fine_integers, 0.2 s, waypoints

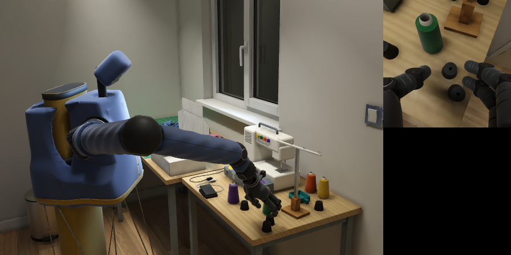R 799 -135 82, 28 49 -83, 86 -51 -1, 56, tips 0 -40 177, 15 38 178, -15 38 178. Camera 835 -1646 858, -21 94 -27, 98 21 -4
79923,-13513,8190,-23930,-13509,-7317,5553,0,-3954,17685,1517,3850,17797,-1517,3849,17797

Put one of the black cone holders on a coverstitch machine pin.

80269,-13315,7355,-23977,-13573,-7312,4730,0,-3454,17685,1517,3400,17797,-1517,3399,17797
